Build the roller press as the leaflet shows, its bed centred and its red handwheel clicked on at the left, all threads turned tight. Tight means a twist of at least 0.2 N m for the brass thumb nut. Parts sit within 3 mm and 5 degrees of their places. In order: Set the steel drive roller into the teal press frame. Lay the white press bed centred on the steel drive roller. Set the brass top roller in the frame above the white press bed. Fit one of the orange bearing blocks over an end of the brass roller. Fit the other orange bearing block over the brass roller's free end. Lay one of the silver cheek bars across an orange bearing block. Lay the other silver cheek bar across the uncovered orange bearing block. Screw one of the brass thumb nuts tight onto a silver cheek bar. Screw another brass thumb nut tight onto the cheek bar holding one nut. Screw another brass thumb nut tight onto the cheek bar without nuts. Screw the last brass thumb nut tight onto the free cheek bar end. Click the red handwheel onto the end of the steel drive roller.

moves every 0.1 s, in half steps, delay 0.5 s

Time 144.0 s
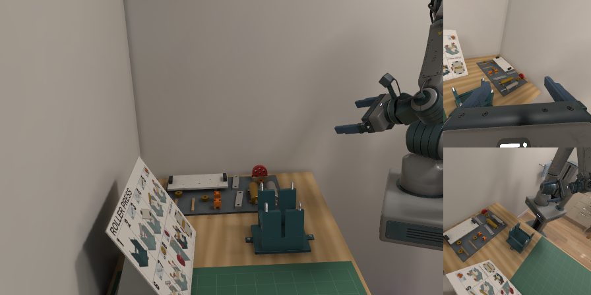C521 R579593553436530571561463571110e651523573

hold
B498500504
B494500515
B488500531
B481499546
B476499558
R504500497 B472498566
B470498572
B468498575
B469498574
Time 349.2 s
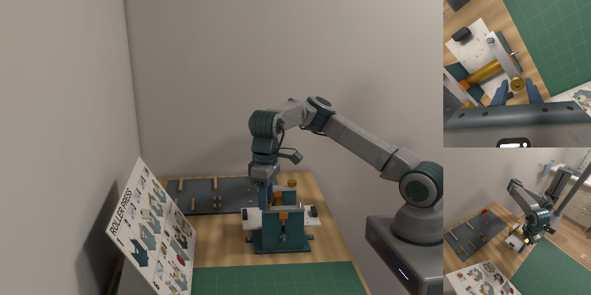C521 R522649530500600500481500402035e568607605

R500500500
R499500502500502500480
hold
hold
hold
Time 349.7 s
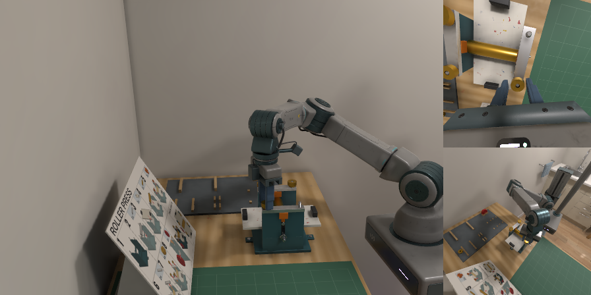C521 R522649530500600500531500405035e567608605

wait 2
R500500500500546500500
R500500500500590500500
R500500500500610500500
R500500500500612500500e523460492
R500500500500612500500
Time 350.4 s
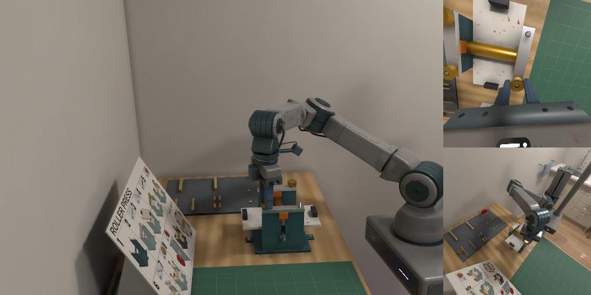C521 R522649530500600500531500405026e567608605

R500500500500612500500
R500502500500612500500
R500502500500612500500
R500502500500612500500e525458479
R500502500500612500500
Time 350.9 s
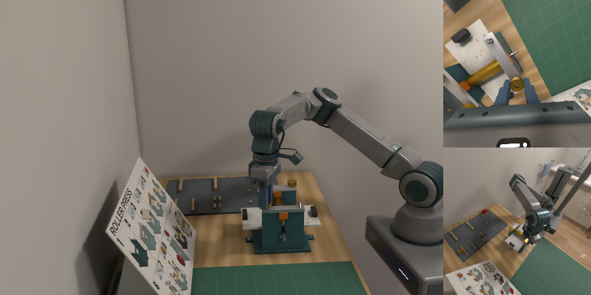C521 R522649530499600500442500419026e573597603

R500502500500612500500
R500502500500612500500
R500502500500612500500
R501502498500612500500
R501502498500612500500
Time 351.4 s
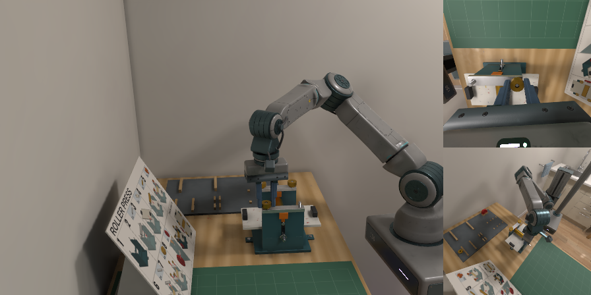C521 R522649530499600500400499508026e580585597

R501502498500606500500e521472466
R501502498500580500500
R501502498500554500500
R501502498500540500500
R501502498500536500500
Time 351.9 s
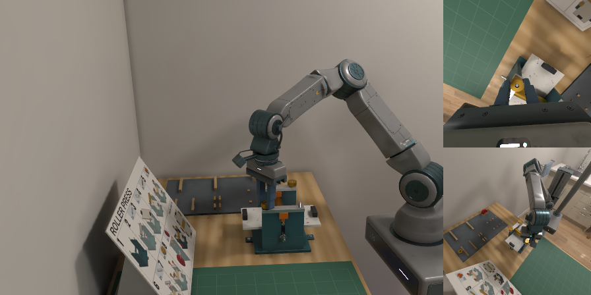C521 R522649530499600500456500590026e588574588

R501502498500536500500
R501504498501542498500
R501504498499566497500
R501504498498594499500e506492485
R501504498500608500500e502498496
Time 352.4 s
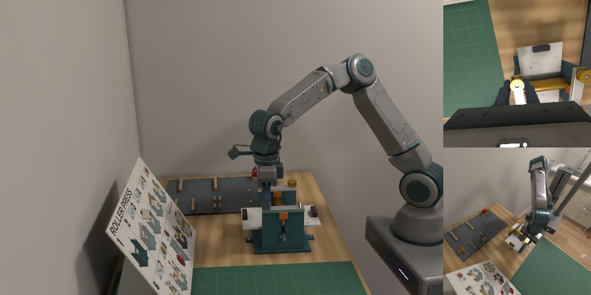C521 R522649530499600500505500600026e590571583

R501504498500610500500e498500499
R501504498500610500500e499500497
R501504498500612500500e498502499
R501504498501612498500
R501504498501612498500e509488475
